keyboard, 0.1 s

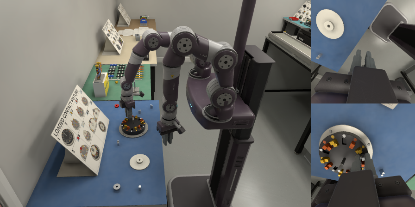R -161 816 1073, 0 100 0, -53 0 85, 14. L 57 755 787, -1 100 0, 90 1 44, 14. Base. Camera 877, 0 56 83, 100 0 0

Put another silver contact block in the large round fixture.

R> d1 r6 w1 z8
